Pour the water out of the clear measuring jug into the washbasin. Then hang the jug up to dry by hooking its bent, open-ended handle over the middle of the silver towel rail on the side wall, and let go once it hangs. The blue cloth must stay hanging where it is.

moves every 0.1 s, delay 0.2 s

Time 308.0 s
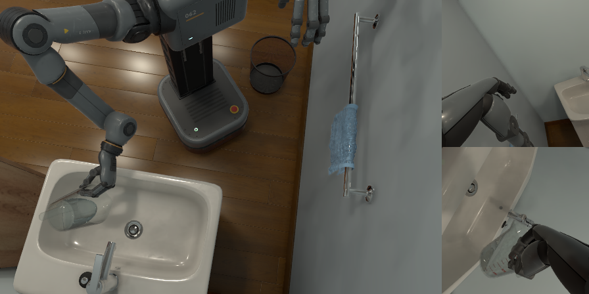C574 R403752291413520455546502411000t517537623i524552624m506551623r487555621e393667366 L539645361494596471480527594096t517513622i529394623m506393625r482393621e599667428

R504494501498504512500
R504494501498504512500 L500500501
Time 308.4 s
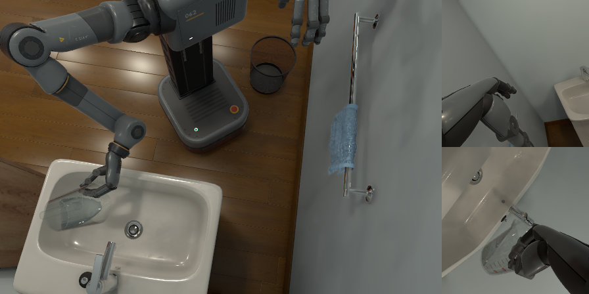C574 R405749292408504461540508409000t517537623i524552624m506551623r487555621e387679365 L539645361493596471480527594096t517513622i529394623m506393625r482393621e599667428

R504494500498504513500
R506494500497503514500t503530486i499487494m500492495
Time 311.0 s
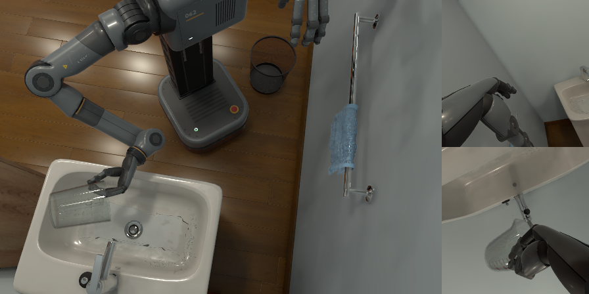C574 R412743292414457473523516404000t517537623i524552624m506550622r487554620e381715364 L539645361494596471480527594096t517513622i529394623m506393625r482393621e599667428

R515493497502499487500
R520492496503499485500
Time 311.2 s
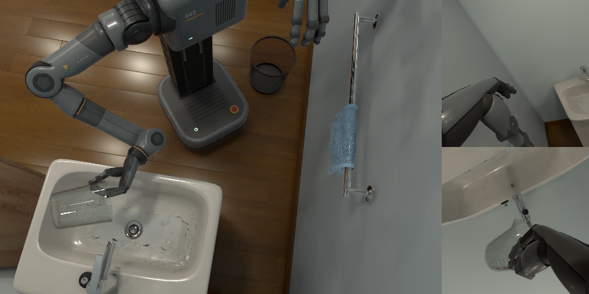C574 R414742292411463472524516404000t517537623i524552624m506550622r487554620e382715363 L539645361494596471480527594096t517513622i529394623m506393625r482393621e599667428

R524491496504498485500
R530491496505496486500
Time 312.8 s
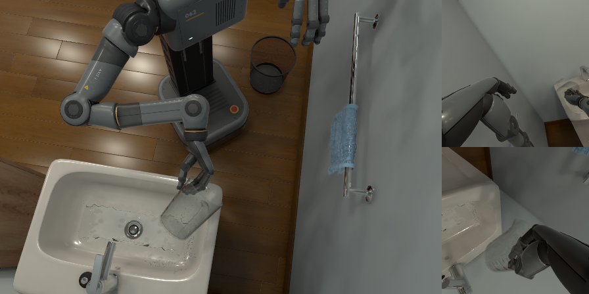C574 R483730290447523418582541459000t517537623i524553624m506550622r487553620e405730345 L539645361494596471480527594096t517513622i529394623m506393625r482393621e599667428

R536492513509483497500
R534493515509483497500
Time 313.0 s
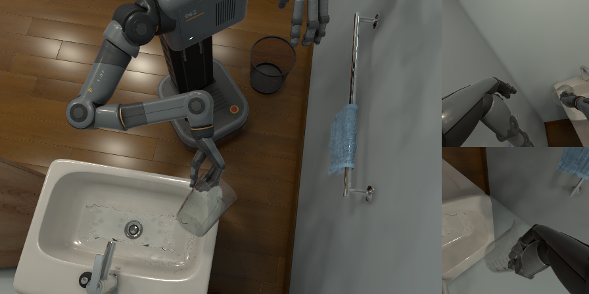C574 R491729292458530415587541472000t517537623i524553624m506550622r487553620e409730342 L539645361494596471480527594096t517513622i529394623m506393625r482393621e599667428

R532493517509483496500
R531494518509483496500
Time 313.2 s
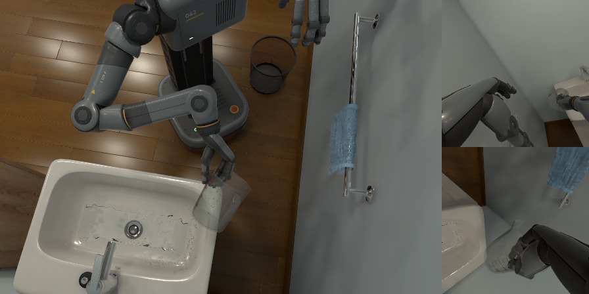C574 R499728295469537412590541486000t517537623i524553624m506550622r487553620e412731341 L539645361494596471480527594096t517513622i529394623m506393625r482393621e599667428

R531494518508484497500
R531494518508484497500
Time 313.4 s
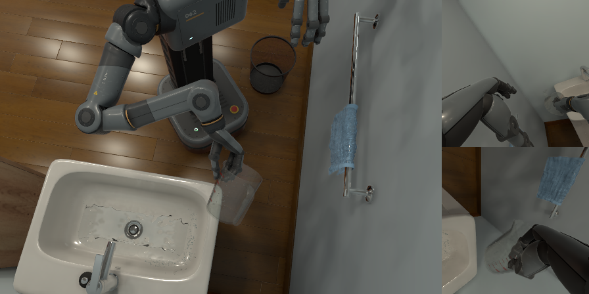C574 R507727299482544412592539500000t517538623i524553624m506550622r487553620e415731340 L539645361494596471480527594096t517513622i529394623m506393625r482393621e599667428

R531494519509483497500
R530494520509483497500
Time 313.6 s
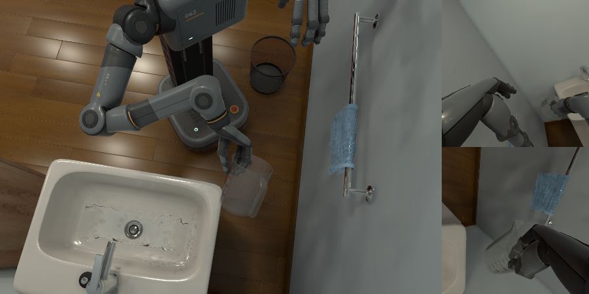C574 R514726302493549413592537514000t517538623i524553624m506550622r487553620e418731338 L539645361494596471480527594096t517513622i529394623m506393625r482393621e599667428

R528494522508483497500
R526495524508483497500
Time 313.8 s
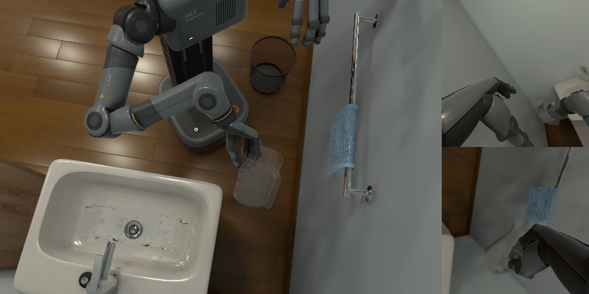C574 R521725307505555417590534528000t517538623i524553624m506550622r487553620e422731337 L539645361494596471480527594096t517513622i529394623m506393625r482393621e599667428

R525495525508483497500
R525496526508483497500
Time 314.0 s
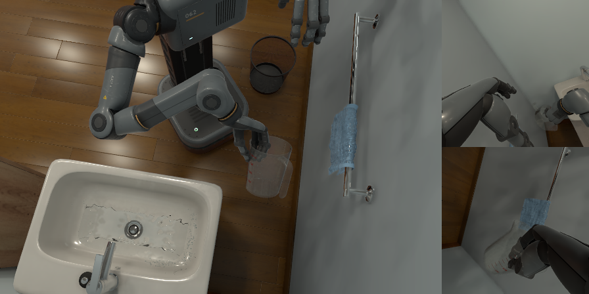C574 R527724312516560422586530541000t517538623i524553624m506550622r487553620e425732336 L539645361494596471480527594096t517513622i529394623m506393625r482393621e599667428

R525496527508483497500
R525496527508482497500
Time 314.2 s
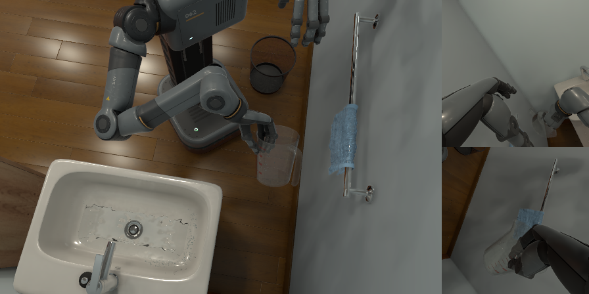C574 R533724318527564428580526553000t517538623i524553624m506550622r487553620e429732335 L539645361494596471480527594096t517513622i529394623m506393625r482393621e599667428

R525495527508482497500i499486494m500492495
R523496528508483498500
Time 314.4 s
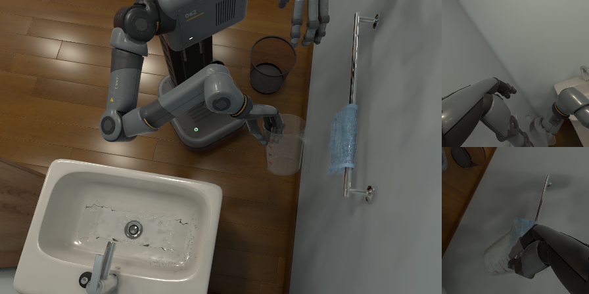C574 R539723324538567436573521565000t517538623i524553624m506550622r487553620e432733334 L539645361494596471480527594096t517513622i529394623m506393625r482393621e599667428

R522497529508483498500
R521497531508482498500
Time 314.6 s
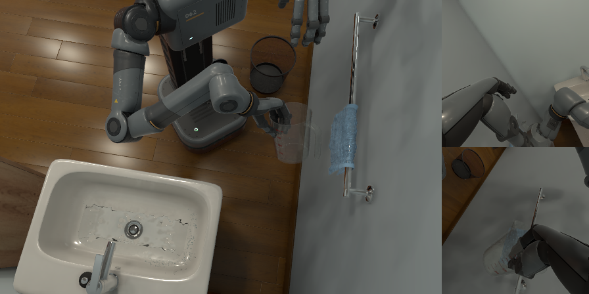C574 R545722330546570446564516575000t517538623i524553624m506550622r487553620e437733334 L539645361494596471480527594096t517513622i529394623m506393625r482393621e599667428

R521496533508482498500
R520497534508483498500
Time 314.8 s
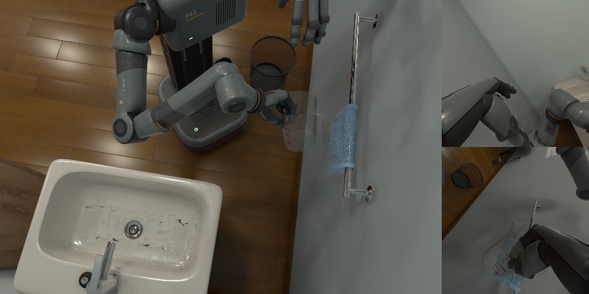C574 R550722337553573457554510584000t517538623i524553624m506550622r487553620e442733334 L539645361494596471480527594096t517513622i529394623m506393625r482393621e599667428

R519498535508483498500
R519498535507483498500
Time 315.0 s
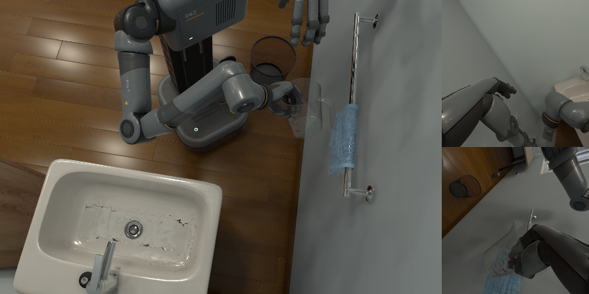C574 R554721345559574468543504590000t517538623i524553624m506550622r487553620e447734334 L539645361494596471480527594096t517513622i529394623m506393625r482393621e599667428

R519497534507483498500
R518497531507484499500
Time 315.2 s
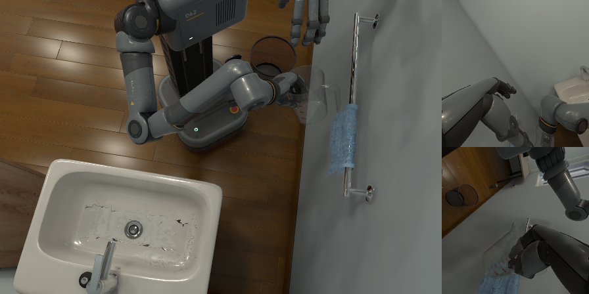C574 R559721353563575480531499595000t517538623i524553624m506550622r487553620e452734335 L539645361494596471480527594096t517513622i529394623m506393625r482393621e599667428

R515498526506486499500
R511499519505490498500
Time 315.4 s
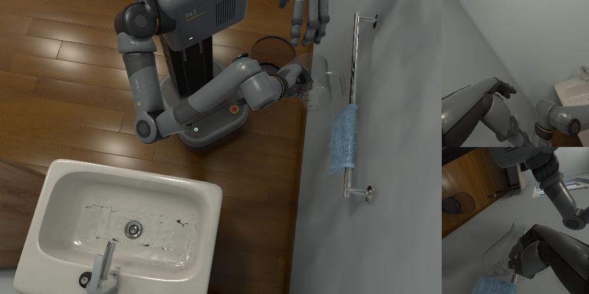C574 R563720360565575492519494598000t517538623i524553624m506550622r487553620e458734335 L539645361494596471480527594096t517513622i529394623m506393625r482393621e599667428

R506499512503494499500
R502499505
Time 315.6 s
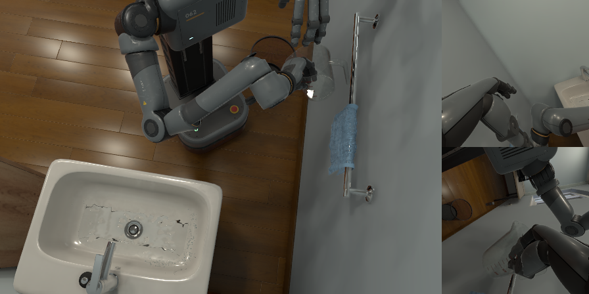C574 R566720365567575500510490599000t517538623i524553624m506550622r487553620e462734337 L539645361494596471480527594096t517513622i529394623m506393625r482393621e599667428

R500499501501499499500
hold
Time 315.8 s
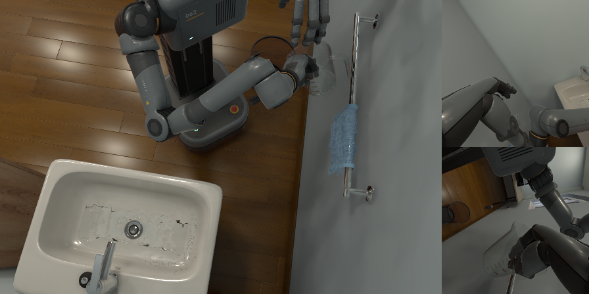C574 R567720366566575502508489599000t517538623i524553624m506550622r487553620e463734337 L539645361494596471480527594096t517513622i529394623m506393625r482393621e599667428

hold
hold
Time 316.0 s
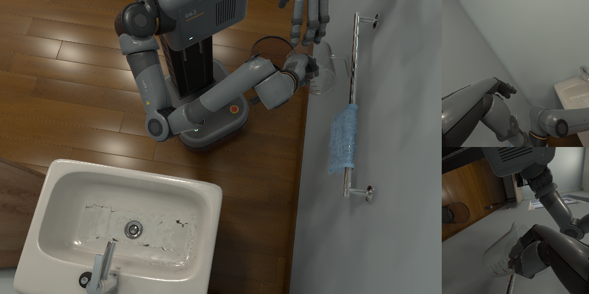C574 R566720366567574503508489599000t517538623i524553624m506550622r487553620e463735337 L539645361494596471480527594096t517513622i529394623m506393625r482393621e599667428

hold
hold
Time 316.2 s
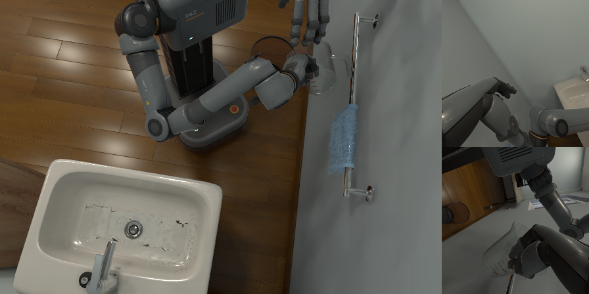C574 R567720366567574503508489599000t517538623i524553624m506550622r487553620e463735337 L539645361493596471480527594096t517513622i529394623m506393625r482393621e599667428

R499501500
hold
